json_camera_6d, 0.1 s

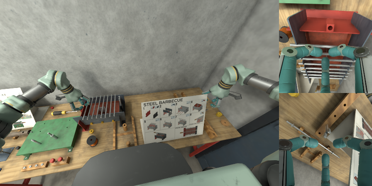R 479 65 656, 0 69 72, -94 26 -24, 35, tips 0 -26 133, 22 13 132, -22 13 132. L -376 87 656, 17 68 72, -64 -48 60, 16, tips 0 16 133, 14 -8 133, -14 -8 133. Base. Camera 1522, 0 -69 -72
{"right": {"position": [0.479, 0.065, 0.656], "rotation": [0.351, 0.672, -0.651, -0.936, 0.256, -0.241], "gripper": 0.035, "thumb": [0.000, -0.026, 0.133], "index": [0.022, 0.013, 0.132], "middle": [-0.022, 0.013, 0.132]}, "left": {"position": [-0.376, 0.087, 0.656], "rotation": [-0.748, 0.561, -0.354, -0.642, -0.477, 0.600], "gripper": 0.016, "thumb": [0.000, 0.016, 0.133], "index": [0.014, -0.008, 0.133], "middle": [-0.014, -0.008, 0.133]}, "base": [0.000, 0.000, 0.000]}

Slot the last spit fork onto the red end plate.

{"right": {"position": [0.481, 0.077, 0.657], "rotation": [0.336, 0.676, -0.655, -0.942, 0.245, -0.230], "gripper": 0.035, "thumb": [0.000, -0.026, 0.133], "index": [0.021, 0.013, 0.132], "middle": [-0.021, 0.013, 0.132]}, "left": {"position": [-0.376, 0.087, 0.656], "rotation": [-0.748, 0.562, -0.354, -0.642, -0.477, 0.600], "gripper": 0.016, "thumb": [0.000, 0.016, 0.133], "index": [0.015, -0.009, 0.133], "middle": [-0.013, -0.008, 0.133]}, "base": [0.000, 0.000, 0.000]}
